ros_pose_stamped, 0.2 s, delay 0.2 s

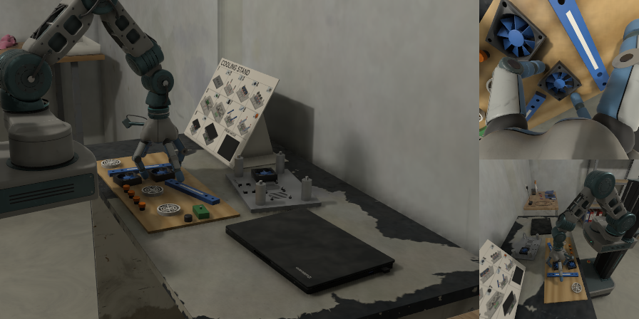R 436 179 30, 0 0 -100, 100 -1 0, 76, tips 0 -47 157, 124 0 138, 0 48 157, -124 0 138. Base. Camera -310 -1392 641, 51 80 -32, 84 -54 1
pose: {position: {x: 0.4355, y: 0.1786, z: 0.0301}, orientation: {x: 0.710, y: 0.705, z: 0.001, w: 0.000}}
gripper: {position: 0.0759}
thumb: {thumb_x: 0.0000, thumb_y: -0.0473, thumb_z: 0.1573}
index: {index_x: 0.1239, index_y: 0.0000, index_z: 0.1379}
middle: {middle_x: 0.0000, middle_y: 0.0477, middle_z: 0.1574}
ring: {ring_x: -0.1242, ring_y: 0.0000, ring_z: 0.1379}
base: {forward: 0.0000, left: 0.0000, turn_left: 0.000}

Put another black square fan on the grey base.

pose: {position: {x: 0.4358, y: 0.1787, z: 0.0299}, orientation: {x: 0.710, y: 0.705, z: 0.002, w: 0.000}}
gripper: {position: 0.0554}
thumb: {thumb_x: 0.0000, thumb_y: -0.0373, thumb_z: 0.1573}
index: {index_x: 0.1237, index_y: 0.0000, index_z: 0.1382}
middle: {middle_x: 0.0000, middle_y: 0.0367, middle_z: 0.1574}
ring: {ring_x: -0.1241, ring_y: 0.0000, ring_z: 0.1380}
